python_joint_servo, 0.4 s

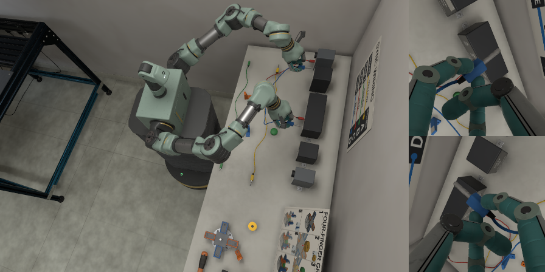R joints 119 13 -95 75 -125 107 35, 629 -59 325, 49 -7 -87, -86 12 -49, 22, tips 0 28 102, 13 7 147, -13 6 147. L joints 118 34 -96 76 -119 100 10, 656 235 324, 48 -1 -88, 88 -1 48, 22, tips 0 -28 103, 13 -6 146, -13 -6 147. Torso joints 280. Base. Camera 563 -563 1437, -24 32 -91, 96 19 -19
right.servo_j([2.077, 0.235, -1.664, 1.308, -2.180, 1.866, 0.604])
right.gripper.move(0.022)
right.move_thumb(0.000, 0.028, 0.102)
right.move_index(0.013, 0.007, 0.147)
right.move_middle(-0.013, 0.006, 0.147)
left.servo_j([2.062, 0.594, -1.682, 1.323, -2.084, 1.740, 0.182])
left.gripper.move(0.022)
left.move_thumb(0.000, -0.028, 0.103)
left.move_index(0.013, -0.006, 0.146)
left.move_middle(-0.013, -0.006, 0.147)
torso.move(0.280)
base.move(0.000, 0.000, 0.000)

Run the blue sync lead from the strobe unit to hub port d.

right.servo_j([1.923, 0.228, -1.662, 1.412, -2.253, 1.736, 0.725])
right.gripper.move(0.007)
right.move_thumb(0.000, 0.028, 0.103)
right.move_index(0.001, 0.005, 0.142)
right.move_middle(-0.001, 0.005, 0.142)
left.servo_j([1.904, 0.685, -1.662, 1.457, -2.123, 1.584, 0.242])
left.gripper.move(0.007)
left.move_thumb(0.000, -0.028, 0.102)
left.move_index(0.001, -0.004, 0.141)
left.move_middle(-0.002, -0.005, 0.142)
